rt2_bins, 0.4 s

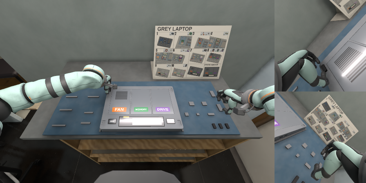R 402 -348 115, 0 0 -100, 100 1 0, 21, tips 13 16 91, 14 62 91, 5 37 62. L 551 149 51, -1 0 -100, -100 2 1, 18, tips 14 -18 91, 14 -60 92, 5 -36 59. Base. Head 0 43. Camera 140 -1 525, 64 0 -77, 0 -100 0

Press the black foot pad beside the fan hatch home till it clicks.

0 128 128 128 128 128 128 190 128 128 128 128 128 128 128 128 128 136 128 128 130 122 128 199 128 128 128 128 128 128 128 128 129 128 128 128 128 128
